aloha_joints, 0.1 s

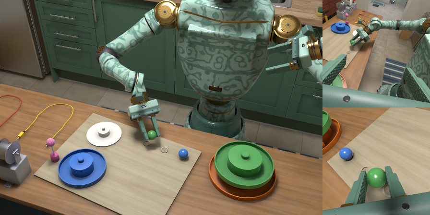R joints 50 51 -47 116 -143 60 -3, 564 -162 61, 60 51 -61, 64 -77 -1, 34. L joints 64 47 -4 115 -95 114 -55, 399 198 348, 3 -90 -44, -100 -4 1, 110. Torso joints 273. Camera 1498 161 1043, -72 -22 -65, -29 96 -1
[1.119, 0.819, -0.066, 2.013, -1.661, 1.993, -0.968, 1.00, 0.873, 0.886, -0.817, 2.018, -2.490, 1.039, -0.050, 0.31, 0.273]

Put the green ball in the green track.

[1.120, 0.818, -0.066, 2.013, -1.661, 1.993, -0.967, 1.00, 0.966, 0.798, -0.859, 2.005, -2.484, 1.111, -0.093, 0.22, 0.273]
